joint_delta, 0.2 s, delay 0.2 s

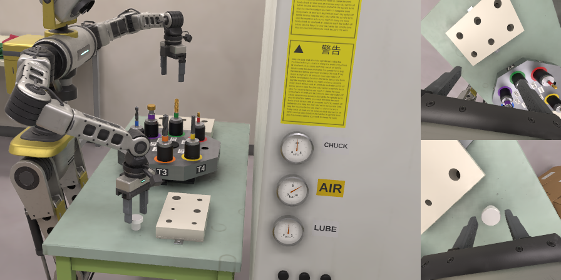R joints 83 75 -111 107 -100 65 -119, 366 -373 47, -1 0 -100, -44 -90 0, 54. L joints 104 77 -91 122 -80 100 -91, 346 316 266, 0 0 -100, 68 -73 0, 110. Torso joints 468. Base. Camera 668 -1637 767, -8 93 -36, 99 10 5

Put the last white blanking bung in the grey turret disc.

R489493497492494486503500 B500500500
